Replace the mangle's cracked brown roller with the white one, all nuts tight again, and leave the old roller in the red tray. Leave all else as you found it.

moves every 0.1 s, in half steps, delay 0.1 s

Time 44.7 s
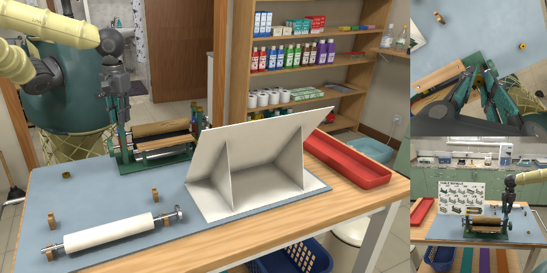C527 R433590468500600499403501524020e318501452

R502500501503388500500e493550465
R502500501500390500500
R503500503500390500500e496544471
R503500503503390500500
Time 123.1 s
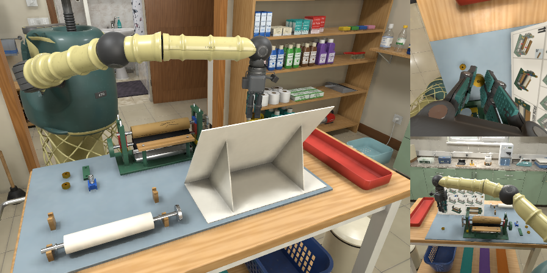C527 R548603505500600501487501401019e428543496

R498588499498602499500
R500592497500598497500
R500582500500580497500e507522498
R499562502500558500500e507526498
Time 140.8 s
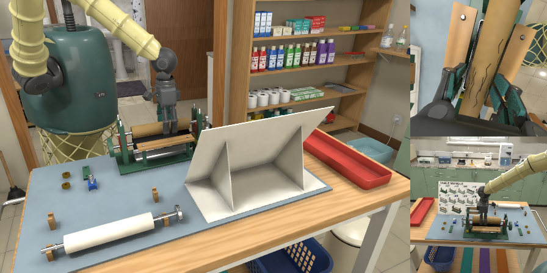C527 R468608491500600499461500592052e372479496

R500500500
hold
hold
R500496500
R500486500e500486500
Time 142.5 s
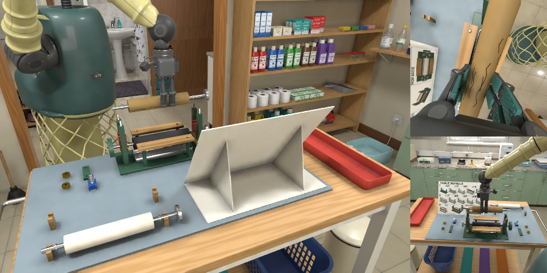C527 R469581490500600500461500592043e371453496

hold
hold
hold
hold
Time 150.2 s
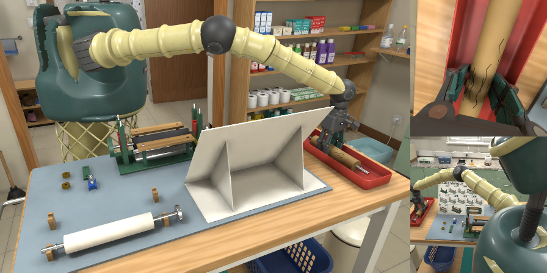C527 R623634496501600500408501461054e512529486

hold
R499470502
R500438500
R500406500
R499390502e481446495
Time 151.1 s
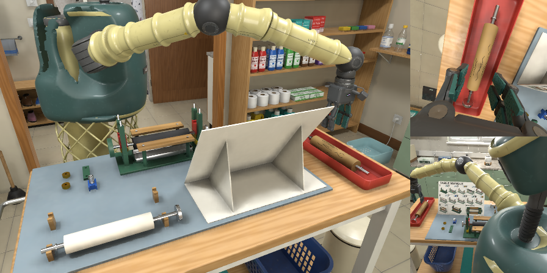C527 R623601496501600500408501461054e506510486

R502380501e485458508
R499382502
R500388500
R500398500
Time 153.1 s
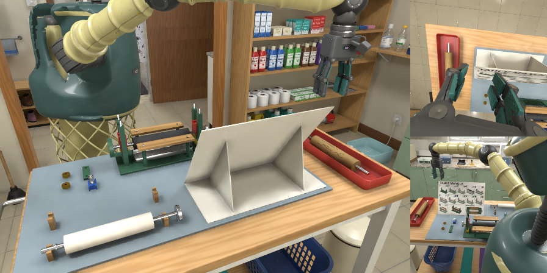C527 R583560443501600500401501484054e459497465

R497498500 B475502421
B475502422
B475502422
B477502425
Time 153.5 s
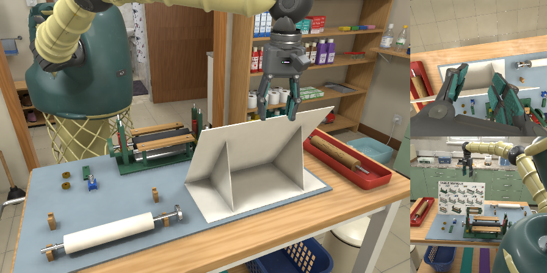C527 R531560401501600500400501507054e416497452

B478502429
B480501436
R503500503 B482501443
B485501451
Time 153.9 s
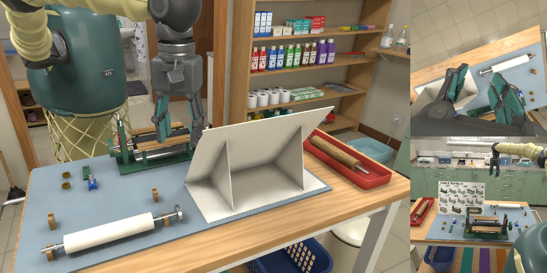C527 R485560378501600500403501525054e387497449

R505500504 B488501461
B491501472
R506500502 B495500484
R509500502
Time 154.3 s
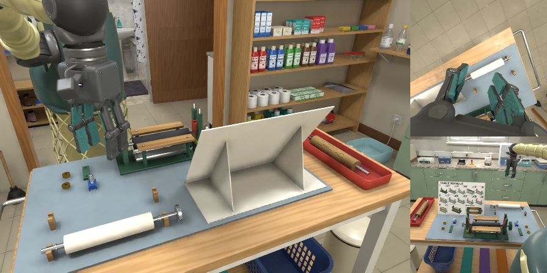C527 R452560368501600499407501537054e364497450

hold
hold
hold
hold
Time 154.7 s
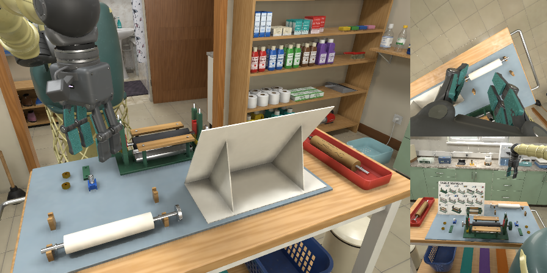C527 R452560368500600499407501538054e364497450

hold
hold
R500508528500512500517
R499520557500526500518
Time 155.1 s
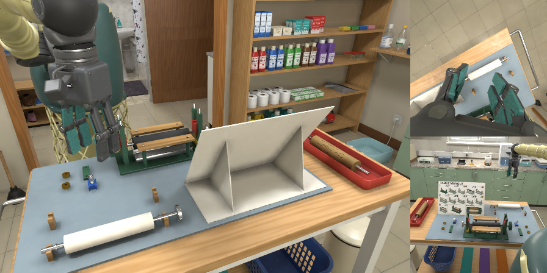C527 R452560369500600499408501539054e363495451

R499546572500538500500
R499572575500546500500
R501598561500546500500e486484504
R501610543500544500500e500506497
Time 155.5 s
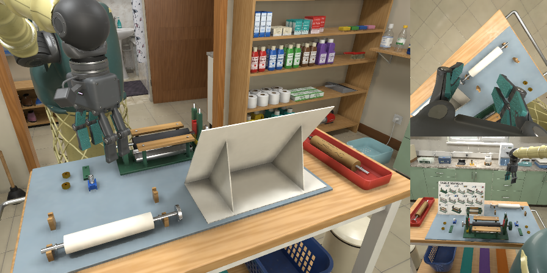C527 R452570382500600499420501560072e358488453

R500616521500542500500e515524492
R501616508500540500500e523534488
R500614503500538500500e527540486
R499610502500534500500e526542488
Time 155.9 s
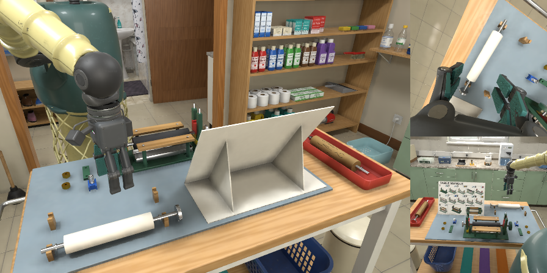C527 R452597387499600499446501584072e362494451

R499592502500524497500
R500566500498512499500
R500538503
R500516503
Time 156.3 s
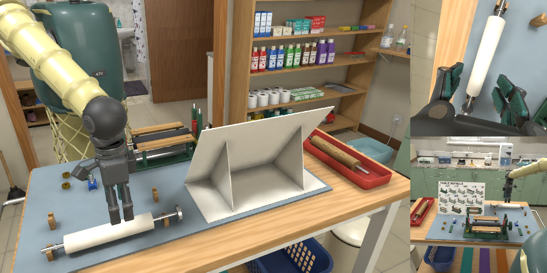C527 R452615387499600499460501592072e366501449

R500504500
hold
R500500500
hold
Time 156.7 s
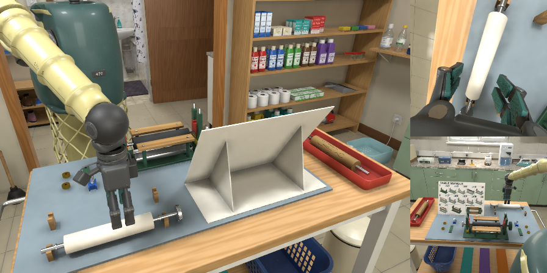C527 R452617387500600499460501591072e367501449

hold
hold
hold
R494524500500502500496
R490546502500502500493
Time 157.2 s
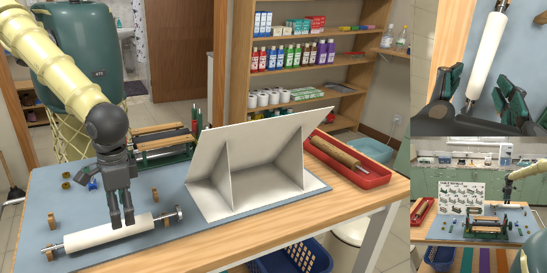C527 R452618387500600499460501592072e367502449

R490552502
R496542502e499524489
R497538503500500500497
R499532502
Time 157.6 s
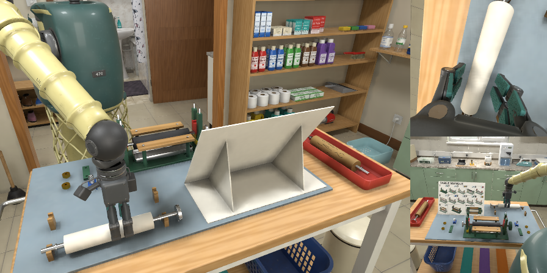C527 R450628388499600499460501592062e367506448

R500518500
R502506501
hold
R500498500500500500468
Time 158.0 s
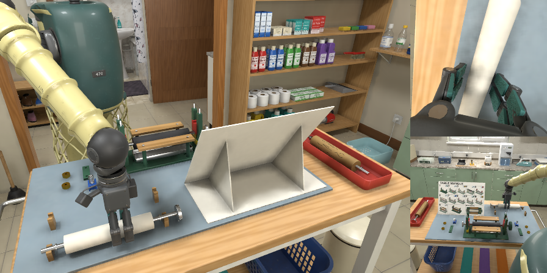C527 R450631388500600499460501592062e368509447

R500500500
hold
hold
hold
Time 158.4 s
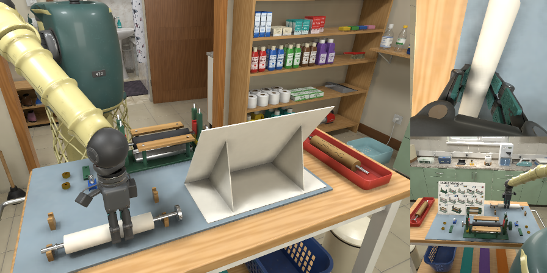C527 R450631388500600499460501592043e368509447

hold
R500478503
R500454506
R501434524
R500426550e480438520
R502422575
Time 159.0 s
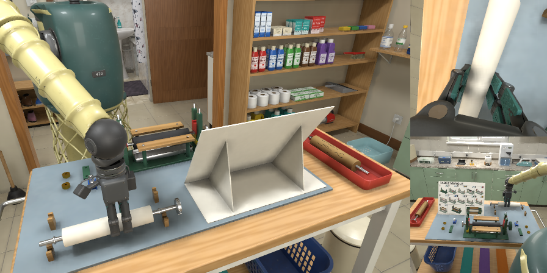C527 R450624389500600499460501592043e366503449

R502420593
R499418604
R499416607e479414550
R501418605e478420552
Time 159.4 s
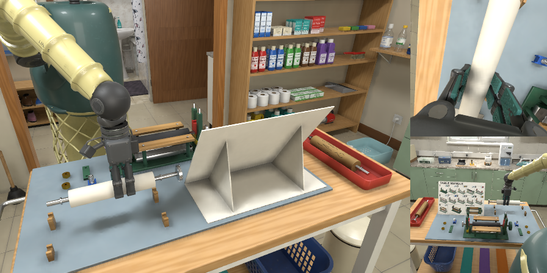C527 R450606411500600499461501592043e360480460

R502420603e481424554
R503422605e481428557
R504422608e484432560
R505426609e487436562
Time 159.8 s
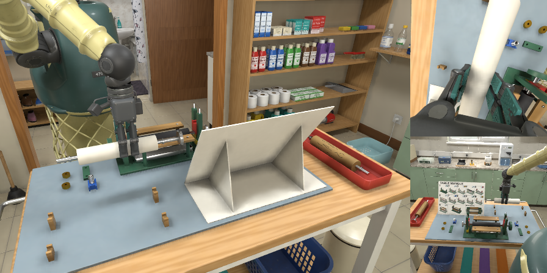C527 R449590433500600499461501592043e356464472

R511430611e491440563
R518440615e500446562
R526450616e508454562
R537470617e526466559
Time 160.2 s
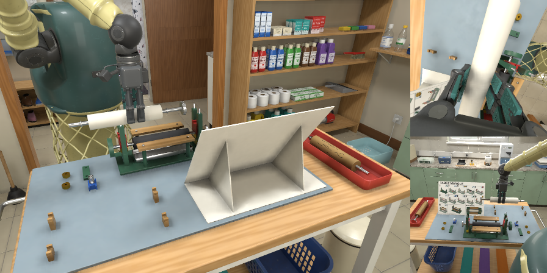C527 R451577457500600499460501592043e355452485

R548490616500500500500e545480556
R559520607e565496547
R565540594e578510537
R554554572
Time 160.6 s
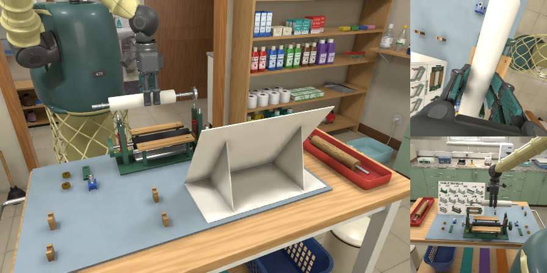C527 R461578481500600499461501592043e368450496

R537558549
R520558530
R510560516e554518522
R505560507e551518520
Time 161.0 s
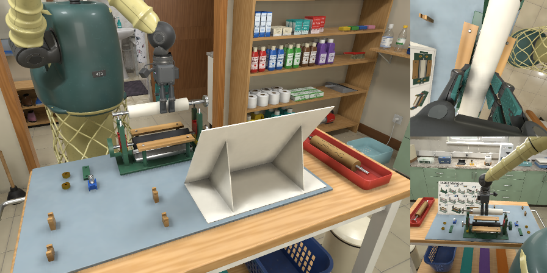C527 R468591490500600499460501592043e380455501

R502556501e539522507
R500536500
R497514500
R499498502
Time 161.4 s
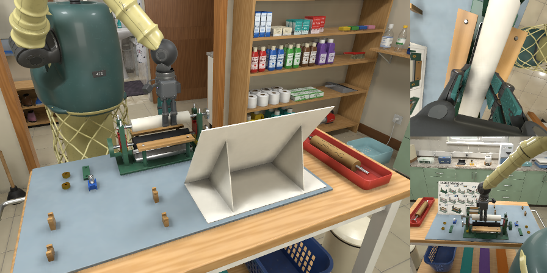C527 R469602490500600499460501592043e386458501

hold
hold
hold
hold
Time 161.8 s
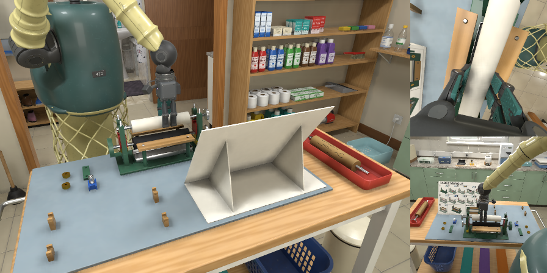C527 R469602491500600499460501592043e386458501

hold
R500510500
R500524497499498502500
R500528497
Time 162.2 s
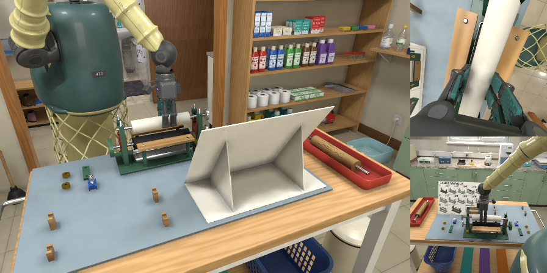C527 R469603491500600499460501592043e386458501

R500522500
R499510502
hold
hold
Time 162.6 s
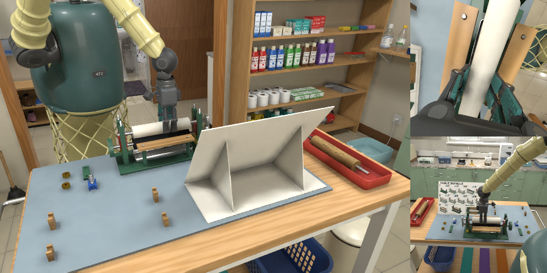C527 R469608490500600499460501592043e389460501

hold
R500496500
hold
hold
hold
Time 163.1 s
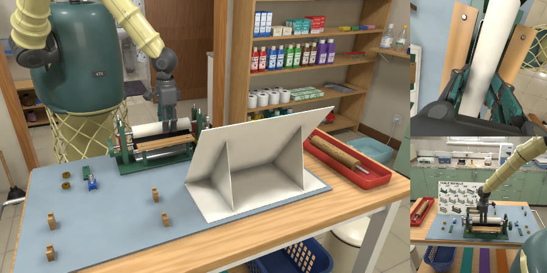C527 R469608490500600499460501592043e389460501

R500502500500500500521
R500504500
hold
R499502502500498500500
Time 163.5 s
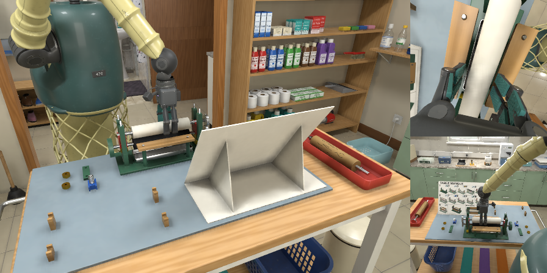C527 R469608490500600499460501592064e390461501

R499500502
R500498500
R500484500
R500456500
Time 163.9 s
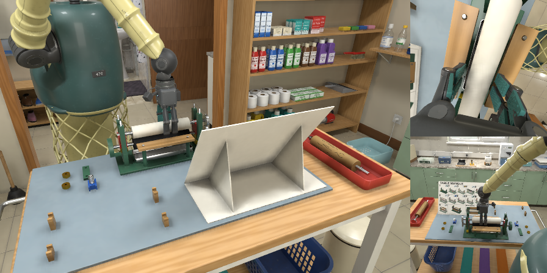C527 R469608490500600499459501591064e389461501

R503424500500492500496e456470500
R514402499500472500500e445474485
R539406497502454501492e461492472
R582438493502444501500e507526464
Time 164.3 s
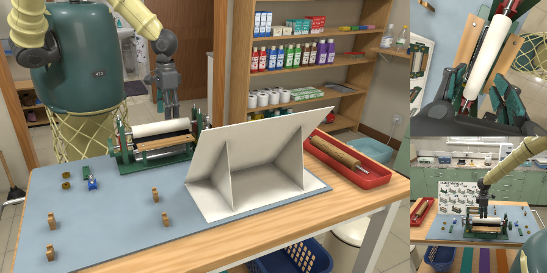C527 R472588490500600499443501582055e380455499

R619472493502442501500e548556462
R634494493500444500500e572576467
R633502491500446500495e580582473
R631502493500446500500e586588481
